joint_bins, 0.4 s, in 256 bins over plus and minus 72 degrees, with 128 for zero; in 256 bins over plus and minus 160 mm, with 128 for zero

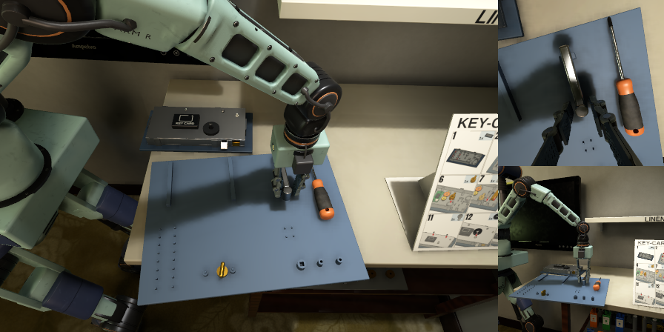R joints 7 47 32 93 -30 49 -70, 551 140 44, 0 0 -100, 96 28 0, 31. Torso joints 309. Base. Camera 506 -228 613, -7 59 -81, 99 17 3

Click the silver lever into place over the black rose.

128 128 128 128 128 128 128 23 128 128 128 128
